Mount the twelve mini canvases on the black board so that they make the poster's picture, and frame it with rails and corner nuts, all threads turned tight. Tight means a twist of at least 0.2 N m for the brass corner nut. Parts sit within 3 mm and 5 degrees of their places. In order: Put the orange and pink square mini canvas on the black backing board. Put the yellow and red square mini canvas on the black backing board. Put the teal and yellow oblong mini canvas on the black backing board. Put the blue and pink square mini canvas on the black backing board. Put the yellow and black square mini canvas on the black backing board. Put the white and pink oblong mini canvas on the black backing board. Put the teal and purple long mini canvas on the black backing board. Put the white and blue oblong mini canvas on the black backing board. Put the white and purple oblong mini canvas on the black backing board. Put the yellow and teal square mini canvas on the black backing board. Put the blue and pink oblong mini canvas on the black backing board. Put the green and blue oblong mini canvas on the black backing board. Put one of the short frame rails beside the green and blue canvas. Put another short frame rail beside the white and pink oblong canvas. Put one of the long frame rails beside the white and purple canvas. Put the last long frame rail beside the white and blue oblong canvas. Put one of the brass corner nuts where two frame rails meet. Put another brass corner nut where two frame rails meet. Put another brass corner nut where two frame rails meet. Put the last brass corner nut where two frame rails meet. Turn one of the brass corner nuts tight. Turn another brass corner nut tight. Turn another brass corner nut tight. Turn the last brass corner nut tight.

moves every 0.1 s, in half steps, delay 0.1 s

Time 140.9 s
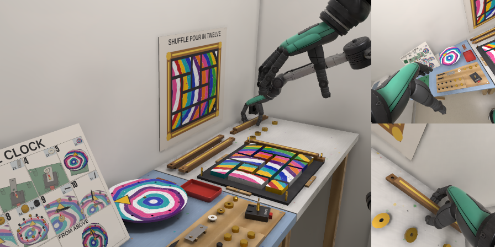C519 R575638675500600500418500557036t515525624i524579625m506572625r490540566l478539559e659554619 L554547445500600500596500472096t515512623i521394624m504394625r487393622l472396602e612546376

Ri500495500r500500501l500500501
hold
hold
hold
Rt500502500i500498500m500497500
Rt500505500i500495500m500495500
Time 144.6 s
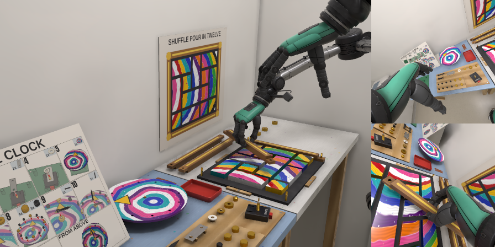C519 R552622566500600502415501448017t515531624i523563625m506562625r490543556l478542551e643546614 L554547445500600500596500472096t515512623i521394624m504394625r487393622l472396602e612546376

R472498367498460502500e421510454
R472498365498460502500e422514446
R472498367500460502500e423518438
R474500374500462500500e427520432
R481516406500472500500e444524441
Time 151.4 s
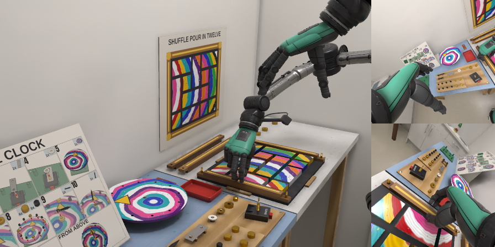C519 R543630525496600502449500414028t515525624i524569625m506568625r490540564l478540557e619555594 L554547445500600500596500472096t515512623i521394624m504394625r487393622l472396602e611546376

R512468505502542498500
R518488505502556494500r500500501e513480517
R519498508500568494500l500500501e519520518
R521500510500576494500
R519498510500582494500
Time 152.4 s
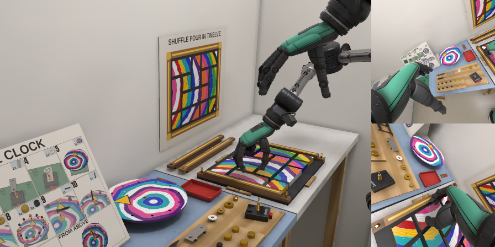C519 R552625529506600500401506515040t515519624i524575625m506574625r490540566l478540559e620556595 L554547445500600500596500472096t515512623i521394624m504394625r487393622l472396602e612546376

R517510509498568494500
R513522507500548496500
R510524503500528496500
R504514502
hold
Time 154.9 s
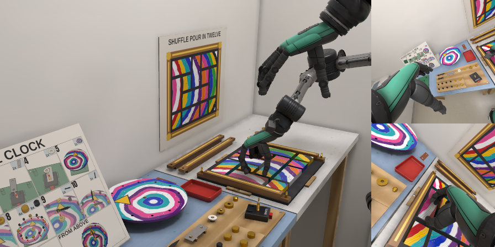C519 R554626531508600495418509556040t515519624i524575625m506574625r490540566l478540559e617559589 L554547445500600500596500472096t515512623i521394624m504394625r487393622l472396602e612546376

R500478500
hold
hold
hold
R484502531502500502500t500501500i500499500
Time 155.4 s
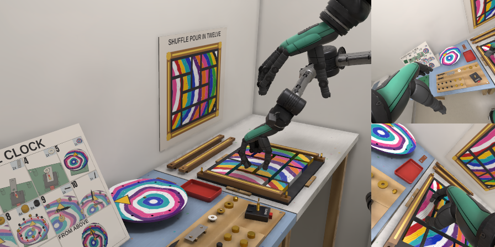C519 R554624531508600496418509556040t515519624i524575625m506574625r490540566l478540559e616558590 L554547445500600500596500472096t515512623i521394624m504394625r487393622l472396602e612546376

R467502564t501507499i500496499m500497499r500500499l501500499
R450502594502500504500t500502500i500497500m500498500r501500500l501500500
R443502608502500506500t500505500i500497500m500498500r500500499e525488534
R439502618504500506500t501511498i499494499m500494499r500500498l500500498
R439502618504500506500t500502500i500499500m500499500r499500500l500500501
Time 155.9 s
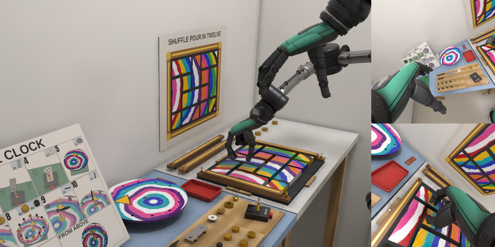C519 R542624553505600498417506556030t515526624i524570625m506571625r490540565l479539559e622556597 L554547446500600500596500472096t515512623i521394624m504394625r487393622l472396602e612546376

R437502617504500506500t500497500i500501500r500500501
R437504617504500506500t499493501
R439508616504500506500e502498502
R446516606504500506500
R462530571
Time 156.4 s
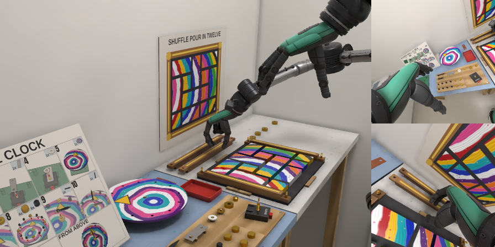C519 R526626583501600500417501556033t515523624i524571625m506571625r490540566l479539560e624556599 L554547445500600500596500472096t515512623i521394624m504394625r487393622l472396602e612546376

R481544535
R495536510502500502500
R500516500
hold
R500500500
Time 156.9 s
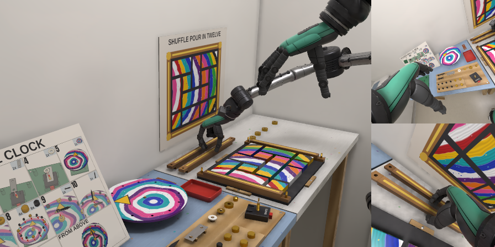C519 R524633587500600501417499556033t515523624i524571625m506571625r490540566l479539560e623559597 L554547445500600500596500472096t515512623i521394624m504394625r487393622l472396602e612546376

hold
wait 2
R500514498
R500528500
R500526500
hold
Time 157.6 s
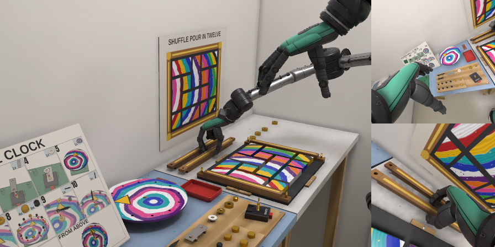C519 R523636588500600501417499556033t515523624i524571625m506571625r490540566l479539560e622561596 L554547445500600500596500472096t515512623i521394624m504394625r487393622l472396602e612546376

R500506498
hold
Rm501501501
hold
Rt500503500i500498500m501499501
Rt500504500i500496500m500496500
Rt500504500
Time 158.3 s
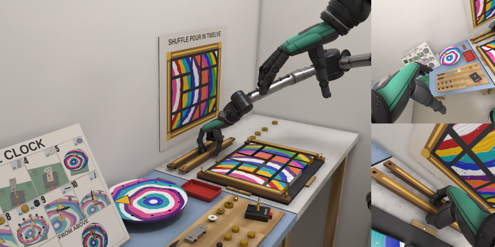C519 R523636588499600502417498556031t515524624i524570625m506570625r490540566l479539560e622561596 L554547445500600500596500472096t515512623i521394624m504394625r487393622l472396602e612546376

Rt500504500i500496500m500495500
Rt500503500i500496500m500496500
Rt500503500i500496500m500496500
Rt500503500i500496500m500501500
Rt500501500i500496500
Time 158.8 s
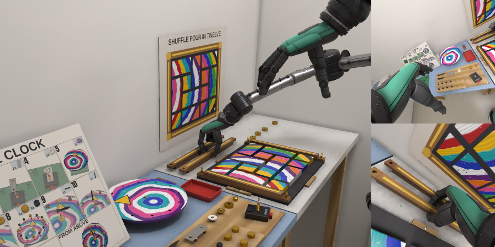C519 R523637587500600501417499556020t515529624i524564625m506564625r490540566l479539560e622562595 L554547445500600500596500472096t515512623i521394624m504394625r487393622l472396602e612546376

Rt500504499i500498499m500498499l500500499
Rt501512497i499495498m500493498r500500497l500500498
Rt502520494i498491497m500490497l500500497
Rt502520493r500500497
R500494500t502520493i499490497m499490497r500500497l501501497
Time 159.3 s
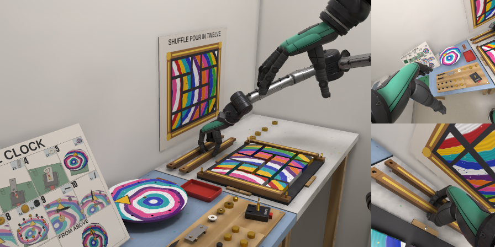C519 R523637587500600501417499556017t515531624i523563625m507563625r490540563l479540557e622562595 L554547445500600500596500472096t515512623i521394624m504394625r487393622l472396602e612546376

R500474500r500500497
R502448500i499489497r500500497l501501498
R513428493m500490496r500500497l500500498e514462525
R529426486e523458534
R556452470r500501497l500500498e533470539
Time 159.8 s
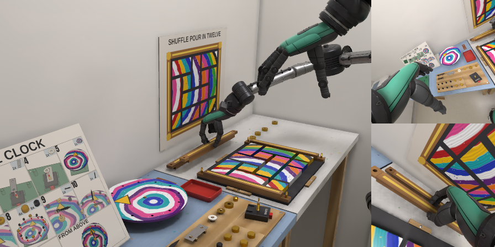C519 R526624586499600501417499556017t515531624i524563625m507563625r490540559l479540554e625555600 L554547445500600500596500472096t515512623i521394624m504394625r487393622l472396602e612546376

R577488460
R565522467l500501498
R535538483
R512532495r499501499
R502514498
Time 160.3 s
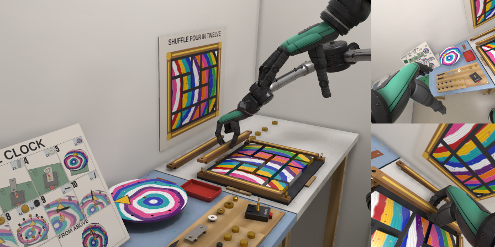C519 R538628580499600501417499556017t515531624i524563625m507563625r490541557l478541552e631556605 L554547445500600500596500472096t515512623i521394624m504394625r487393622l472396602e612546376

hold
Rr500501499
hold
hold
hold
R500502498504502500500
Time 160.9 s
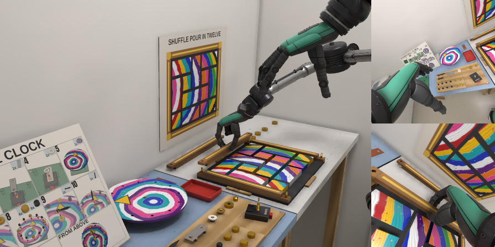C519 R538628580500600501417499556017t515531624i524563625m507563625r490542556l478541551e631556605 L554547445500600500596500472096t515512623i521394624m504394625r487393622l472396602e612546376

R500506496508502501500
hold
Rm499489495
R500502500
R502506500
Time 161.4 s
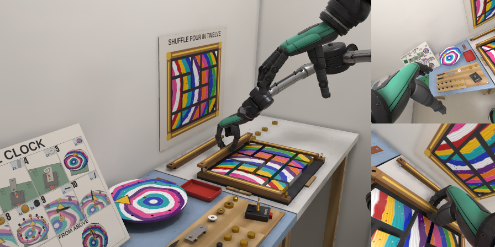C519 R538629580499600505418497557016t515531624i524563625m507563625r490542556l478541551e630557604 L554547445500600500596500472096t515512623i521394624m504394625r487393622l472396602e612546376

R502508500
R500506500
R500504498
R500504498
hold
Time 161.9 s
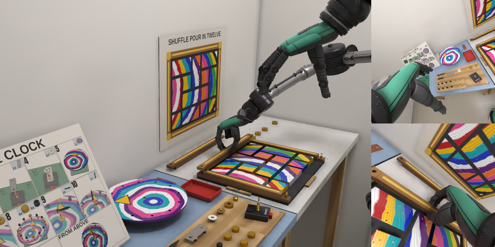C519 R538631579499600505418497557016t515531624i524563625m507563625r490542556l478541551e630558604 L554547445500600500596500472096t515512623i521394624m504394625r487393622l472396602e612546376

hold
hold
R502500500498500502500
R502502502
hold
R500502500
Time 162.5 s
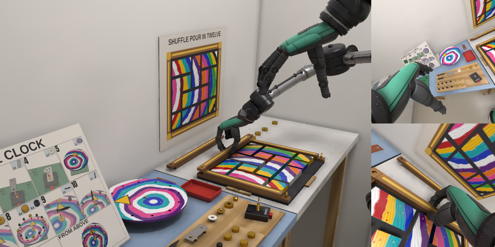C519 R538632580499600504418497557016t515531624i524563625m507563625r490542556l478541551e630558604 L554547445500600500596500472096t515512623i521394624m504394625r487393622l472396602e612546376

R500502500
hold
hold
R500498500
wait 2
R500496500496498502500
R498494500492498503500
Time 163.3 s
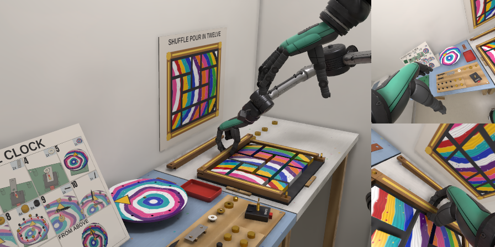C519 R538632580499600504418497557016t515531624i524563625m507563625r490542556l478541551e631558604 L554547445500600500596500472096t515512623i521394624m504394625r487393622l472396602e612546376

R500494502494498504500
hold
hold
R500500500500504500500
R500500498
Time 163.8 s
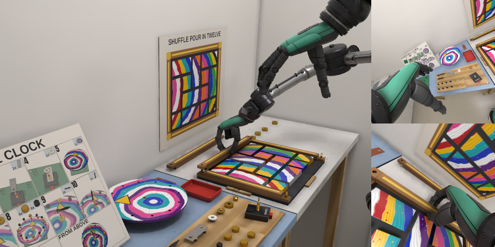C519 R538631580497600500417497556016t515531624i524563625m507562625r490542556l478541551e632558605 L554547445500600500596500472096t515512623i521394624m504394625r487393622l472396602e612546376

R498500498500500500500
hold
R500500500
R502500500
hold
hold
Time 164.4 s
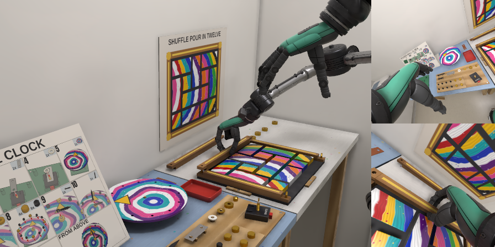C519 R537632580497600500417497556016t515531624i524562625m507562625r490542556l478541551e632559605 L554547445500600500596500472096t515512623i521394624m504394625r487393622l472396602e612546376

R502500500502500498500
R502502500502500496500
hold
R502504500
R502504500
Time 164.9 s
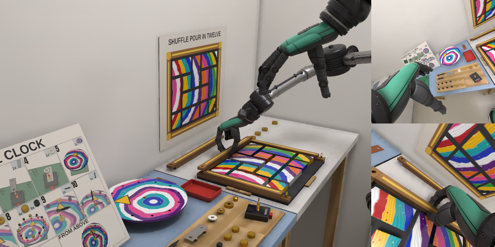C519 R538632580499600501417498556016t515531624i524562625m507563625r490542556l478541551e631559605 L554547445500600500596500472096t515512623i521394624m504394625r487393622l472396602e612546376

R502504500e496496498
hold
Rt503519494
hold
hold
Rt501510498i499495499m499495498
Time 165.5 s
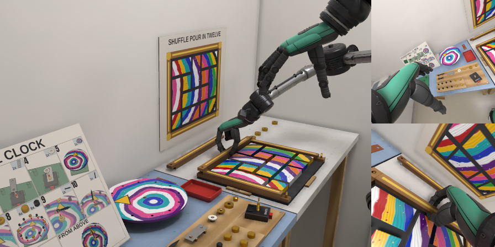C519 R538633580498600501417498556016t516531624i524562625m507563625r490542556l478541551e631558604 L554547445500600500596500472096t515512623i521394624m504394625r487393622l472396602e612546376

R500500498t499500500i500500501m500499500
Rt500499500i500501500m500501500
R500498500t500498500i500501500m500501500
R502494500t500497500i500502499m500501499
R502490500i500502499m500502499
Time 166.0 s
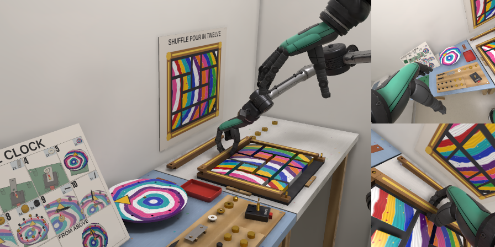C519 R538632580499600501417498556020t515530624i524565626m507565626r490542556l478541551e631558605 L554547445500600500596500472096t515512623i521394624m504394625r487393622l472396602e612546376

R500486500t500496500
R500484500t500498500
R500488500i500501500r500500503l500499502
R500494500r500499504l501497503
Rr500497504l501498505
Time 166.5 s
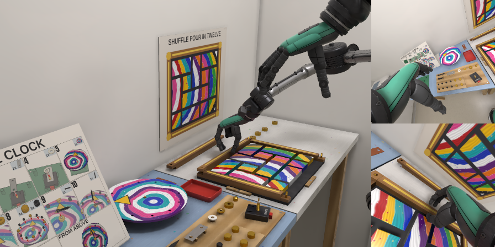C519 R538630580498600501417498556025t515527624i524567625m507567625r490542557l478541552e631557605 L554547445500600500596500472096t515512623i521394624m504394625r487393622l472396602e612546376

Rr500499505
R498496498t500502500i500498500m500499500r500499506l500500505
R493480487t500504500i500496500m500496500r500500505
R480466472i500496500
R461472441t500504500i500495500m500496500
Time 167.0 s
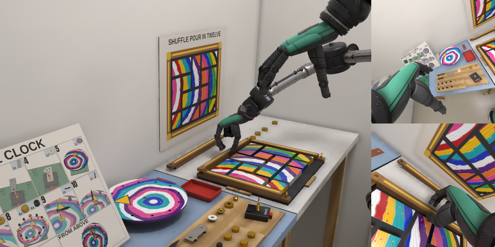C519 R537627578498600501417498556021t515529624i524565625m507565625r490540565l479539559e629556604 L554547446500600500596500472096t515512623i521394624m504394625r487393622l472396602e612546376

R443490413t500503500i500495500m500496500e431502434
R434500398500500498500t500503500i500495500e424506416
R435502403t500503500i500495500m500496500e431508410
R452510424t500503500m500496500
R472518452t500503500
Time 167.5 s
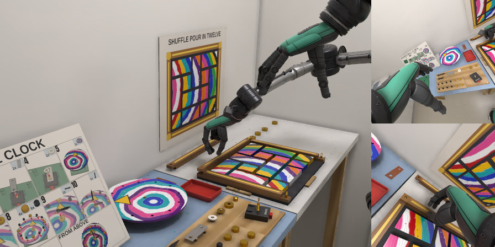C519 R522625556500600501417499556010t515533624i524558625m507559625r490540566l479539559e613558585 L554547445500600500596500472096t515512623i521394624m504394625r487393622l472396602e612546376

R487514481t500503500m500497500
R496506496i499498500m500499500
Rt500509497i499495498m499496498r500500498l500500498
Rt499500500i500499500m499500500r500500501l501500500
Rt500506498i499497499m500497499r500500499l500500499
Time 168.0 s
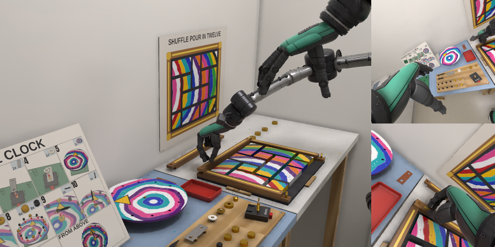C519 R520628552499600501417499556000t515540623i523553624m506555624r490540565l478539559e612559582 L554547446500600500596500472096t515512623i521394624m504394625r487393622l472396602e612546376

R500500500t501510496i499495498m500495498r500500497l501501498
Rt500498501i500502500m500501501r500500501l500500501
Rt500499500i500501500m500501500r500500501l500500501
Rt500497501m500502501r500501500l500500499
R500504500t500502500i500499500m500499500r500500497
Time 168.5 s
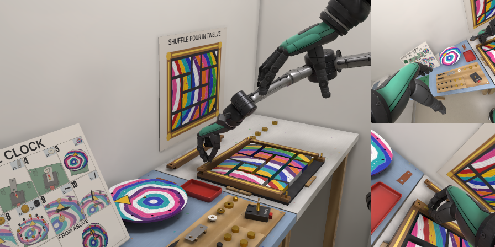C519 R520628552499600501417499556000t515541623i523554624m506554624r490540565l479539559e612559582 L554547445500600500596500472096t515512623i521394624m504394625r487393622l472396602e612546376

R500508500t501507498i499496499m500497499r500500497
R502510500t502512496i499494498m500495498r500500497l501501498
R502510500t500495502i501503501m500503501r500500502l500500502
R502510500r500500502l500500502
R502514500500500498500r500499503
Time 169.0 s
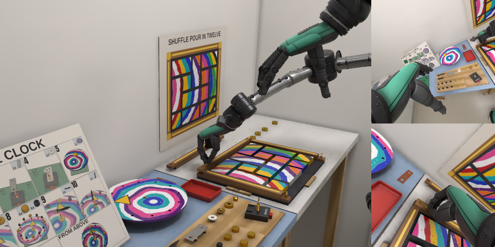C519 R520629552499600501417498556000t515544622i523554625m506554624r490540563l479540557e612560581 L554547445500600500596500472096t515512623i521394624m504394625r487393622l472396602e612546376

R500514500t499492503m500501501r500500502l500500502
Rt499491502
Rt499490503
R502516498t500489503
R504516496t500489503
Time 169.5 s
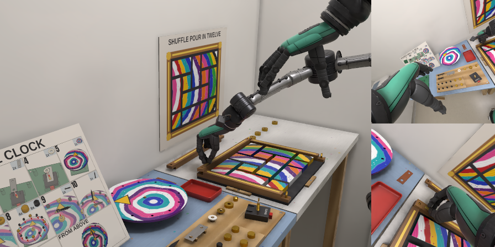C519 R519629552499600501418499557000t515542623i524556625m506556625r490540566l478540560e612560581 L554547445500600500596500472096t515512623i521394624m504394625r487393622l472396602e612546376

R506516496t500488503
R508516499
Rt500486503
R506516500
R502514502t500485504
R502502500t500485504
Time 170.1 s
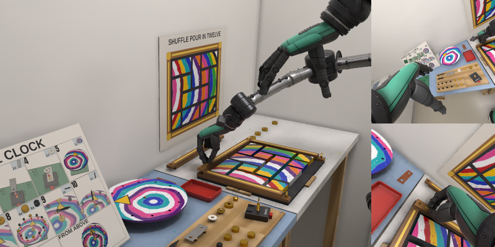C519 R519629553499600501417499556000t515541623i524556625m506556625r490540566l478540560e612560581 L554547445500600500596500472096t515512623i521394624m504394625r487393622l472396602e612546376

R504490496t499485504
R502482496t499492501
R500472500t500506498
R502480500t500510498
Rt500509498
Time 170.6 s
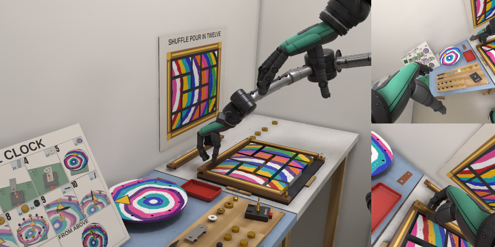C519 R520625552500600501417499556010t515531626i524556625m506556625r490540566l478540560e612559582 L554547445500600500596500472096t515512623i521394624m504394625r487393622l472396602e612546376

hold
hold
hold
hold
R500510500
